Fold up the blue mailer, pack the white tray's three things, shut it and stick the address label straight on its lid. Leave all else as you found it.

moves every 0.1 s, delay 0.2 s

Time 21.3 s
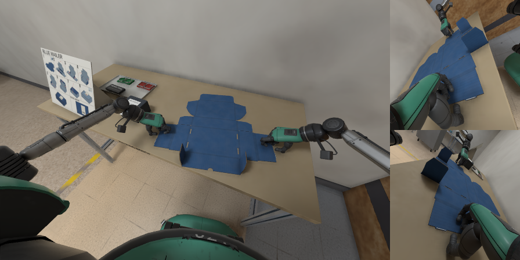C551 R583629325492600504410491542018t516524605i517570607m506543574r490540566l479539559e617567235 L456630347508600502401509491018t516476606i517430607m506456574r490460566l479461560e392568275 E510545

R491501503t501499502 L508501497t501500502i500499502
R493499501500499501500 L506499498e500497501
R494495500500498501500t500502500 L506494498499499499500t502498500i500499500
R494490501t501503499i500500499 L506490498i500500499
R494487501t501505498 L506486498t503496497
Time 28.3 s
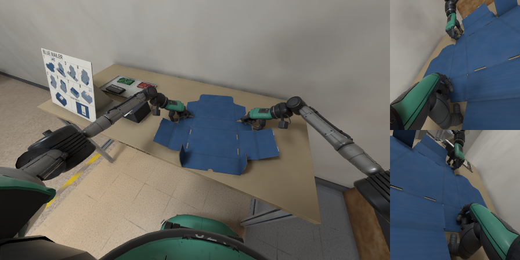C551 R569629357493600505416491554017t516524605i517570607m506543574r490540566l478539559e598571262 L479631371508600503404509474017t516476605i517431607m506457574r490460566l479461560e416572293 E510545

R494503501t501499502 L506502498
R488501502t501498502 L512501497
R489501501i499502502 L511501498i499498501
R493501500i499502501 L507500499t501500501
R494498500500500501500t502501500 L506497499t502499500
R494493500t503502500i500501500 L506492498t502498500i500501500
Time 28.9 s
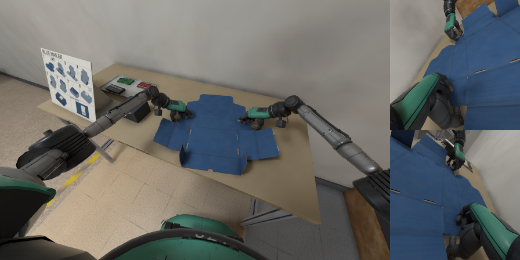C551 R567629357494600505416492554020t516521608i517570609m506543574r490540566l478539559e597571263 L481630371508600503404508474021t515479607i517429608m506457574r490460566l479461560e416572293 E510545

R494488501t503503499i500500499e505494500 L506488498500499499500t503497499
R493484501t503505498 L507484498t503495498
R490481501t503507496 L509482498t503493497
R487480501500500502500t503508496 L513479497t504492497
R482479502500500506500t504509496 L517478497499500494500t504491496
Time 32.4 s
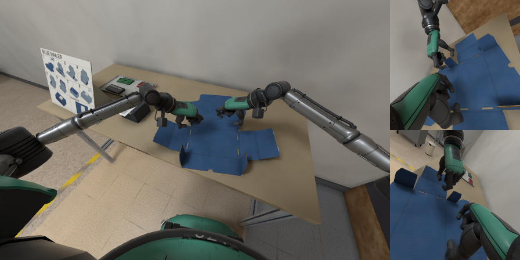C551 R533605342496600503413495550037t516511613i515582614m506543574r490540566l478539559e602565262 L492607335506599510402508480014t517474606i517432607m506457574r490460566l479461560e394562281 E510545

R478495471498483497500t500496506i501505507 L486499450502518505500
R479496473498484497500t500491505i500506504 L487499453502517504500r499500500
R486497483499489498500t498487504i500512502 L491499470501512502500
R494499493t500487501i500511500 L496500488
Rt501490499i500509498
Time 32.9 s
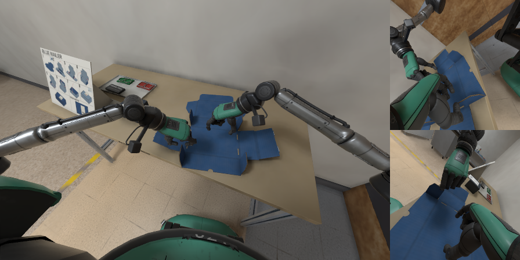C551 R522603328500600500403500522053t515501624i515594625m506543574r490540566l478539559e600565264 L485606311502599514400501510013t517473606i517433607m506457574r490460566l479461560e384555272 E510545

hold
Ri500503499
R500503499 L500501499
R500519499 L500505499
R501537500 L500509499
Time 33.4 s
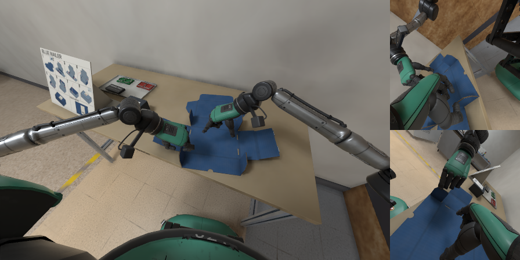C551 R521603327500600500402500520071t515488623i515604624m506543574r490540566l478539559e600565264 L484606310502599514401501512013t517473606i517433607m506457574r490460566l479461560e384555272 E510545

R501547500 L501512500
R501546500e496513494 L501512499
R501535500 L501512499
R501523500 L500512499
R500516500 L500512499
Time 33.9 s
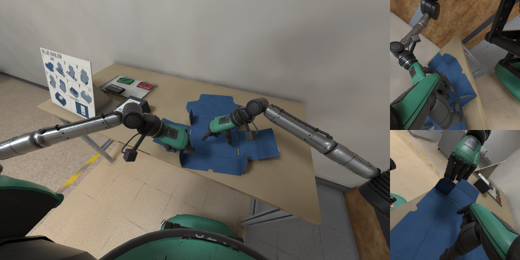C551 R522621327500600500402500520072t515488623i515606624m506543574r490540566l478539559e598571261 L484611310502599514401501512013t517473606i517433607m506457574r490460566l479461560e385557272 E510545

R500514499 L500511499
R501511499 L500507500
R501511499i501500500
Rt500503501
Lt500498500i500503500
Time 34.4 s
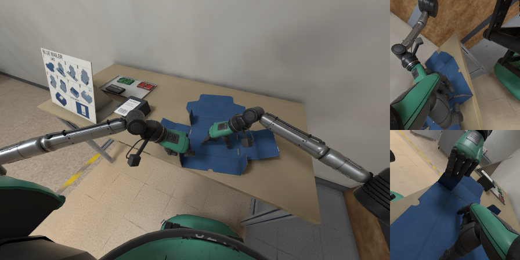C551 R522626328500600501402500521074t515486622i514605624m506543574r490540566l478539559e598573261 L484616310502599514401501512013t517473606i517433607m506457574r490460566l479461560e386559272 E510545

R502511499t500504502i501501500 L500500501i500502500
Rt500505502i501502500 Lt501492497i501508497m500500498r500500498l500500498
Lt500497500i500503500m500500501r501500500l500501500
Rt500505502 Lt501496498i501505498m500500499r500500499l500500499
Rt500506502 Lt500503502i500499502m500500501r500500501l500500501
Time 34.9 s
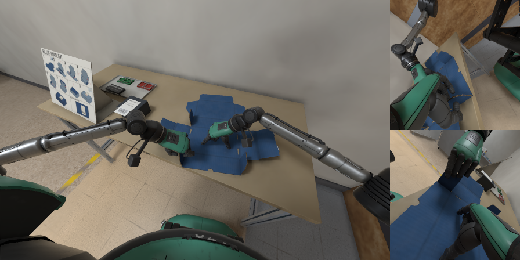C551 R521626328500600501402500521073t515486622i515605624m506543574r490540566l478539559e598573261 L484616310502599514401501512005t517468605i518438606m506457573r490460565l479461559e386558272 E510545

Lt500501500i500502500
Lt501494498i501507497m500500499r500499499l500500499
Rt500507502 Lt500496501i500504501m500500501r500500501l501500500
Ri502502499 Li500503502r500500501
Lt499499502i500502502l500500501
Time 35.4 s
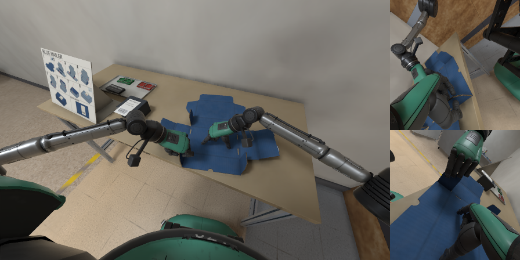C551 R521626328500600501402500521073t515486622i515605624m506543574r490540566l478539559e597573261 L484616310502599514401501512000t518465604i519443605m506457573r490459565l478461559e385558272 E510545

Rt499508502 Lt500498500i501505500
Lt500497500i501505500
Lt500496500
Ri501502499 Lt501495497i501505497m500500499r500500499l500500499
Rt499509503 Lt502488492i502511491m500500497r500500497l501500497
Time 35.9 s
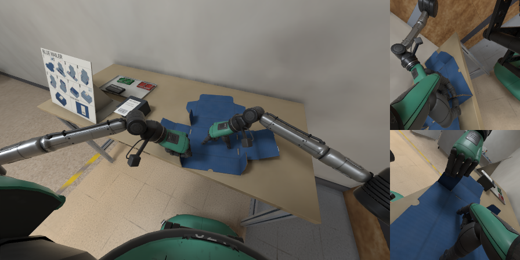C551 R522625328500600501402500521073t515486622i515605624m506543574r490540566l478539559e597573261 L484616310502599514401501512000t517462607i519447609m506457574r490460566l478461560e385558272 E510545

Lt503482486i504518485
Rt499510503 Lt503481487m500500497r500500497l501499497
L500499503499500501500t503481487i504519485m500500497r500500497
L502495513495500501500m500500497r500500497l500500498
L504491523490500502500m500500497r500500497l500500498
L506492531487500502500m500500497r500500497l500500498e522508526
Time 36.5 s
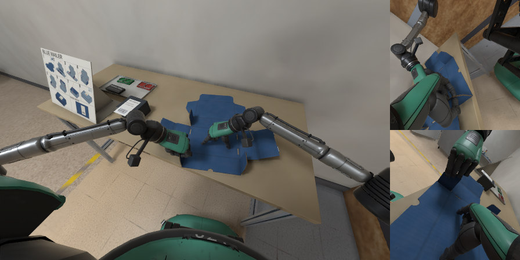C551 R522625328500600501402500521072t515487623i515605624m506543574r490540566l478539559e597573261 L485616310502599513401500513000t518461606i519447608m506457570r490460562l479460556e387559274 E510545

Rt500509503i502502499 L507495534487500502500
L508499535487500502500m500500497r500499498l500499498
L508504535487500503500
Rt502509503i504502500 L507512534487500503500
L506519532487499503500t503481488m500499498r499499499l500499499
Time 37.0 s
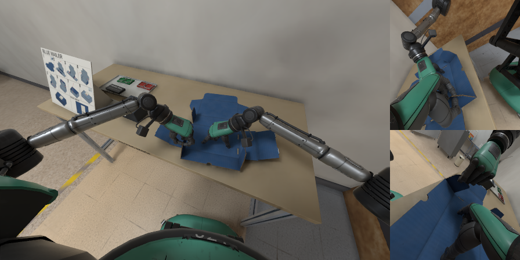C551 R522625329501600501402501522071t513488623i513606623m506543574r490540566l478539559e598573262 L488613323499600490401501513000t518461605i519447608m506457565r490459558l478459553e400564286 E510545

Ri505501500 L505526528486499503500
Rt504508503i505500500 L505529522487499503500
L503524512491500503500i504519487m500499500r500499499
Ri504498501
Rt503507502 L499509498500500501500
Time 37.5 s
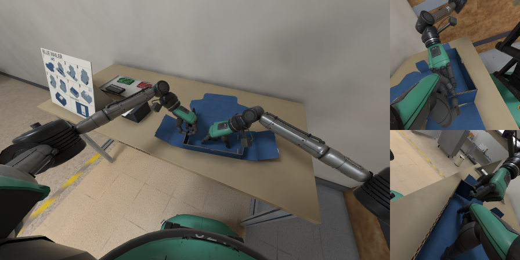C551 R522625328501600501402501521072t514488623i516608622m506543574r490540566l478539559e597572261 L491619336496595469401500513000t516462605i519448607m506456563r490458557l478458551e416568295 E510545

hold
Ri502497502
Ri501496502 L499506498
hold
Ri500496502
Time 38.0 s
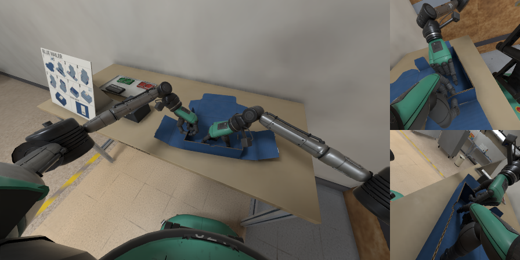C551 R522625328501600501402501521073t515488623i517608623m506543574r490540566l478539559e597572262 L491620336495595468401500513000t516462605i519448608m506455563r490458556l478458551e416568295 E510545

Lt503488493i502512492
Ri500496502 Lt500498499i500502499
Rt504508503 Lt500501500i500499500
Lt500502500i500498500
Ri501495502 Lt500503500i500498500
Lt500503500i499497500
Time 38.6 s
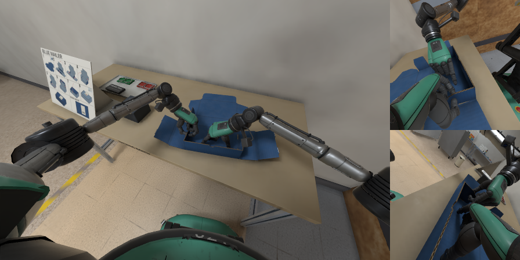C551 R521625328501600501402501521073t514487623i516607623m506543574r490540566l478539559e597573261 L491621336495595468401499513000t515463605i519447608m506455562r490458556l478458551e416568295 E510545

Lt500508502i498490500m500500502r500501502l500501502
Rt505508503 Lt501508502i499490500m500502508r500501504l501502503
Lt501504501i499493500m500502511r500501503l501503504
Lt502501500r500501506l501501504
Ri500495502 L499498498m500500508l500500504
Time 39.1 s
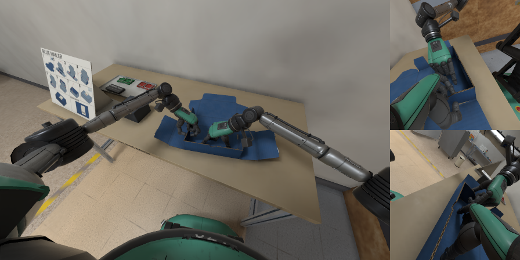C551 R521625328501600501402500520072t515488623i516606624m506543574r490540566l478539559e597573261 L491621336495595468401499513010t516471606i518436608m507457567r490459560l479461554e416568295 E510545

L499482498m499499509r500500504
L499469502501500500500i500499500m499499509r500500502l500500502
Ri500494502 L501467513505500500500m499498507r500500502
Rt505509503 L503476525509500499500t500501500m500500499
L504487536513500498500m500501498e509489510
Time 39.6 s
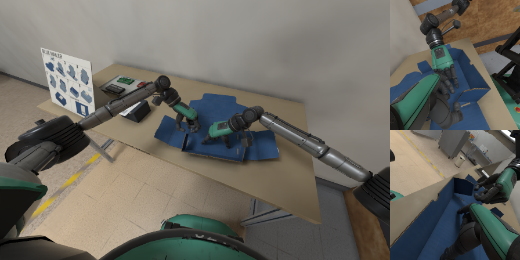C551 R521625328501600501402500520072t515487623i515606624m506543574r490540566l478539559e597573261 L491611338495596471401499513011t518471606i518434608m506456580r490460565l478461559e415565296 E510545

L505495543515500497500i500499500e512490510
L505497547517500497500i500499500m500500498
L505498547518500497500t500501500m500500498
Ri501494502 L504498546518500497500
L504498539516500498500m500500498
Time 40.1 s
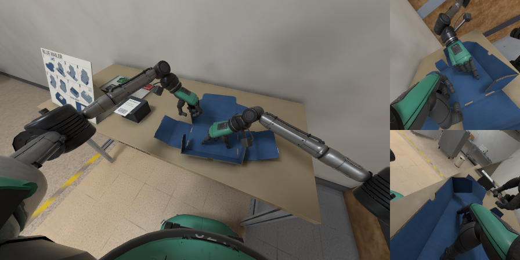C551 R521626328501600501402500520072t515488623i515606624m506543574r490540566l478539559e597573261 L493607359500600496401500513012t518472606i518433608m506457576r490460566l478461559e421561301 E510545

Rt506509503 L502499524
hold
hold
hold
Ri500493502
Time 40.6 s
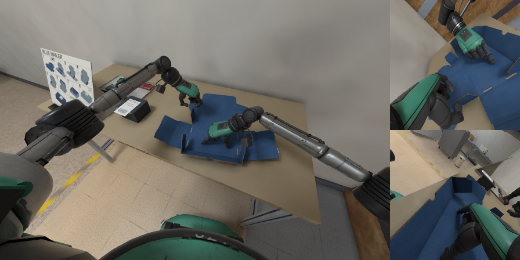C551 R521626328501600501402500520072t515488623i515606624m506543574r490540566l478539559e597573261 L494606370501599510401500513013t518473606i518433608m506457574r490460566l478461559e424560302 E510545

L501501501
hold
L502502502
hold
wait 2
Ri500492502
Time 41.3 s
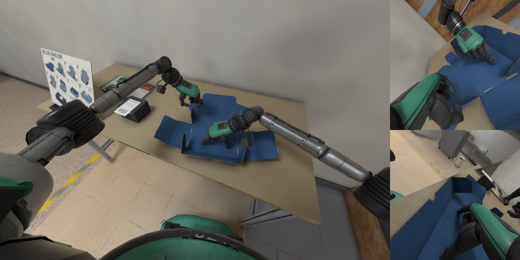C551 R521626328500600501402500520072t515487623i515606623m506543574r490540566l478539559e597573261 L494607370501599510401500513013t518473606i518433608m506457574r490460566l478461559e425560302 E510545

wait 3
Ri501491503
Ri501489503
Rt506510502i501488503
Rt505510502i500487503
Ri500486504
Rt505511503
Rt505511503i501486504
hold
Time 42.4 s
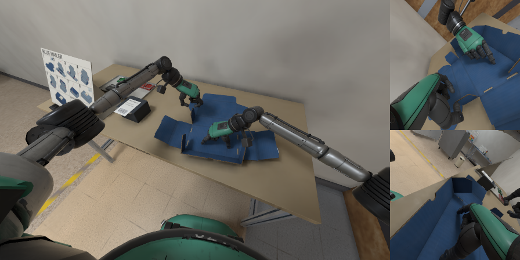C551 R521625328500600501402500520072t515487622i515605624m506543574r490540566l478539559e597573261 L494607370501599510401500513013t518473606i518433608m506457574r490460566l478461559e425560302 E510545

hold
Rt505512504
hold
Rt505513504
hold
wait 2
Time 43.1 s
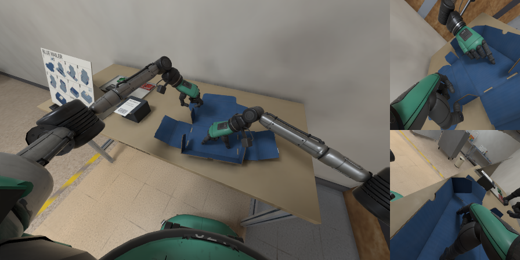C551 R521625328500600501402500520072t515487623i515604624m506543574r490540566l478539559e597573261 L494607370501599510401500513013t518473606i518433608m506457574r490460566l478461559e425560302 E510545

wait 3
L502510504500501500500
Rt505513503 L504520508500503500500
L506526510500504500500
L506524509500504500500
L503516506
hold
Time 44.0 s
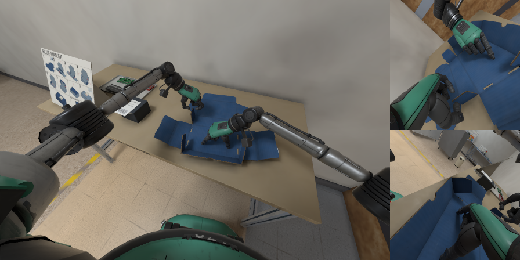C551 R521625328500600501402500520072t515487623i516605624m506543574r490540566l478539559e597573261 L496615373502599510402500517013t518473606i518433608m506457574r490460566l478461559e432561304 E510545

hold
Lt500497500i500503500
Rt505513504 Lt500498499i500502499
Lt500492497i501508496m500500498r500500498l501500499
Ri500487503 Lt500497500i500503500m501500500r500501500l500500501
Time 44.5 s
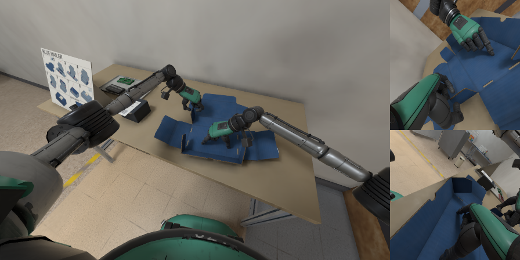C551 R521625328500600501402500520072t515487623i515605624m506543574r490540566l478539559e597573261 L496617373502599510402500518010t518471606i518435608m506457574r490460566l478461559e434562304 E510545

Rt505513504 Lt500496499i500505499m500500499r500500499l500500499
Lt500503502i500499502m500500501r500500501l500500501
Lt500501500i500502500
Lt501493497i502508497m500499498r500499498l501500499
Lt500496501i500504501m500499501r500499500l501500500
Lt500498502i500503502r500500501
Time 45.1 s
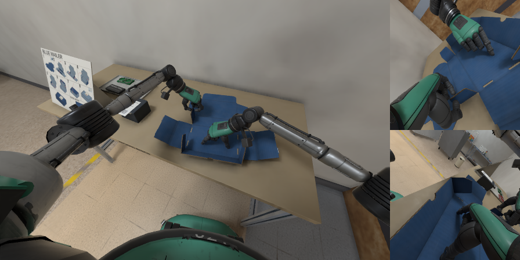C551 R521625328500600501402500520071t515488623i515604624m506543574r490540566l478539559e597573261 L496617373502599510402500518004t518468605i518440607m506457573r490460566l479461559e433562304 E510545

Lt499499502i499502502m500500502l500500501
Li500505500
Ri501487503 Lt500497500
Lt500499500i500501500
Rt505512503 Lt501493495i502507495m500500499r500500498l500500499
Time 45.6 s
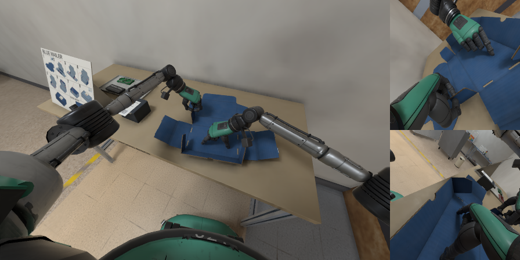C551 R521625328500600501402500520071t515488623i515605624m506543574r490540566l478539559e597573261 L496617373502599510402500518000t517463607i519447608m506456574r490460566l479461560e433562304 E510545

Lt502485490i503514490m500500497r500500497l500500497
L500500499501500500500t503481487i504518486r500500497
Rt504512503 L499495491505500499500m500500497r500500497l501499497
L497491480510500498500t503481488i504519486m500500497r500500497e456507485
L495492472513500497500m500500497r500500497l501499498
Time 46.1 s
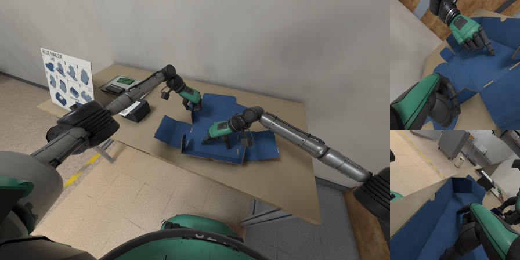C551 R521625328500600501402500520072t515487623i515605624m506543574r490540566l478539559e597573261 L496616373502599511402500518000t517461606i519447608m506456571r490460563l479461557e430563303 E510545

Rt504513503 L495495468513500497500m500500497r500500497l500500498
Ri498487503 L496501467512500497500
L496507466512500498500i505519484m500500497r500499497l500500498
Ri497487503 L496514467512501498500
L496521469512501498500m500500497l500499498
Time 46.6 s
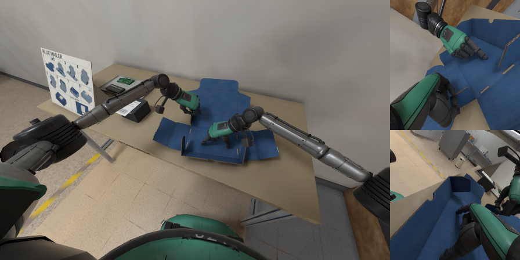C551 R521625328500600501402500519071t515488623i518604624m506543574r490540566l478539559e597573261 L495612361507594534401501517000t516461606i519447609m506456567r490460559l479460554e408566292 E510545

Ri497487503 L496527473512501498500m500499498r499499499
L496530477511501498500
L497524487
Ri497487502 L499515497502500500500t503482490m500500499r500499499l500499499
Ri498487502
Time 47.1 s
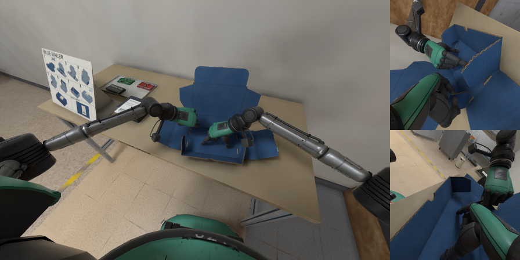C551 R521625328500600501402500519071t514488623i516604624m506543574r490540566l478539559e597573262 L493619348512584553402502518000t518461605i519447608m506455563r490458557l478459551e397568281 E510545

Rt506511503
Rt506510503
Rt505509503
hold
Rt505509502 L500506504
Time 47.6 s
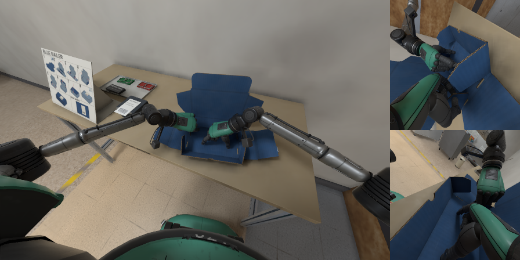C551 R521625328500600501402499519070t515488623i514603624m506543574r490540566l478539559e597573262 L493620347512583554402502518000t518461605i519447608m507455563r490458556l478458551e396568281 E510545

Ri500489503
hold
hold
Rt505508502
hold
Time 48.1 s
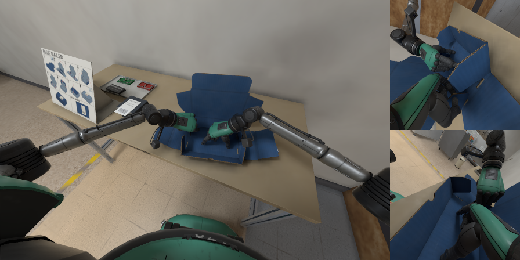C551 R521625328500600501402499519070t515488623i515602625m506543574r490540566l478539559e597573262 L493620347512583554402502518000t518461605i519447608m507455563r490458556l478458551e396568281 E510545

Ri500489502
Rt505507502
hold
Rt505507502
Ri500489503
Rt505506502 Li505520483r500499500
hold
Rt505505501i501489502
Ri501490502
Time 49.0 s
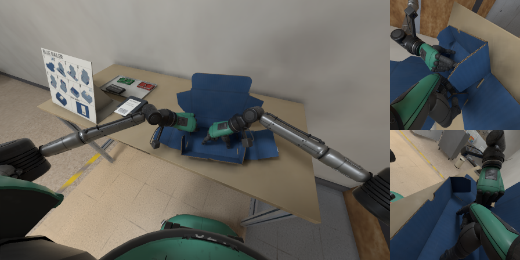C551 R521625328499600501402499520070t515487623i515602625m506543574r490540566l478539559e597573262 L493620347512583554402502518000t518461605i519447608m507455563r490457556l478458551e396568281 E510545

hold
Rt504504501
Lt502483491
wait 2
R503491499
R503469499
R501450502t501501500i500495501
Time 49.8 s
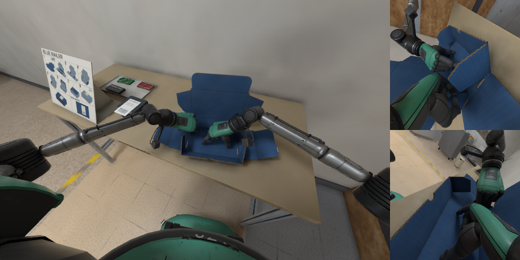C551 R522624328500600500402500520066t517489623i515598626m506543574r490540566l478539559e598572261 L493620347512583554402502518000t518461605i519447608m507455563r490457556l478458551e396568280 E510545

R501447500t497498500i499509498
R508455496499501504500t496497500i499512497
R517467491498501509500i500510498
R529483485497501514500e527496469
R537494480497502518500
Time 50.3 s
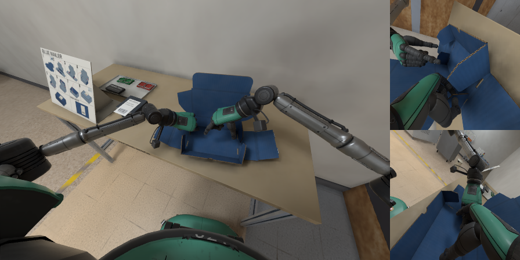C551 R525602325495600500402495521071t515488623i515604624m506543574r490540566l478539559e604566260 L493620347512583554402502518000t518461606i519447608m507455563r490457556l478458551e397568280 E510545

R541499477497502520500
R541500476496502521500
R540499476496502521500
R538499478496502519500
R525499486498501512500
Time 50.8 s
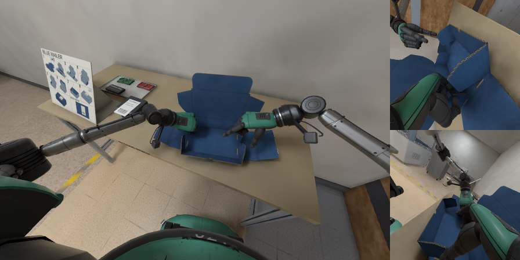C551 R542599314462593496410464525070t515488623i515603625m506543574r490540566l478539559e616566237 L493620347512583554402502518000t518461606i519447608m507455563r490457556l478458551e396568280 E510545

hold
hold
hold
R500501501 Li505520482
Rt505503501i500505498m500500501
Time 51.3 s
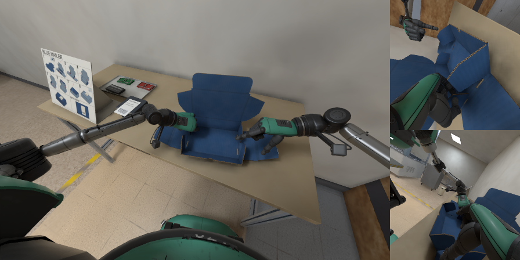C551 R548599310453588495414456526070t515488623i515603625m506543574r490540566l478539559e619565231 L493620347512583554402502518000t518461606i519447608m507455563r490457556l478458551e397568280 E510545

Rt532521502i502512495m500499515r500499505l501500502
Rt555552490i506528485m498528545r498509535l500499513
Rt552578470i509535476m497581543r494551554l492522540
Rt516586454i509527478m499601512r493595530l482565536
Rt484566462i506515485m501573485r495586498l479577511
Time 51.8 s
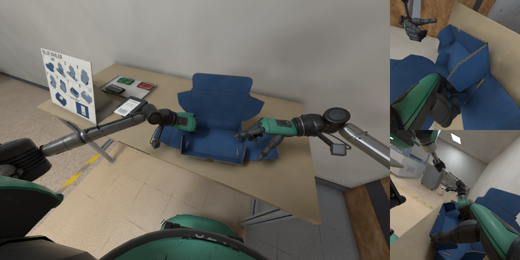C551 R548599310453588495414456526050t573538613i521630611m504575622r488552606l479540580e618565231 L493620347512583554402502518000t518461606i519447608m507455563r490457556l478458551e397568280 E510545

Ri502505494l488555487
Rt488511494i501503496m500510491r500513490l498521487
Rt493503499m500507493r500508493l501508493
R500511500r500506494l501505495
R500530498t498501499r499505495e496508501
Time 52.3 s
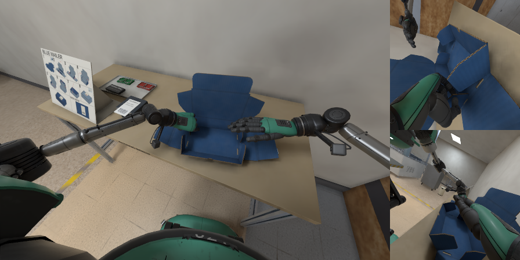C551 R548599310453588495414456526030t558602575i527643597m504651604r483640602l460619589e618565231 L493620347512583554402502518000t518461606i519447608m507455563r490457556l478458551e397568280 E510545

R499546497499499500500e493513500
R499551497r500501499e491517501
R499545498e490516501
R500534499e492513501
R500521505501500500500e493509505
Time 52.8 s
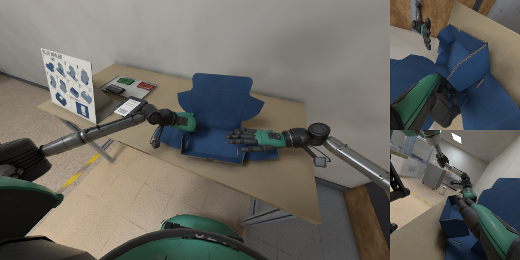C551 R548618309452588493414455526030t556604574i527644597m504653602r482645598l460623585e615571231 L493620347512583554402502518000t518461605i519447608m507455563r490457556l478458551e396568280 E510545

R499514512
R499508518
R500506520
R500507519t502499500 Lt502483492i505520481
R499509519t502499501
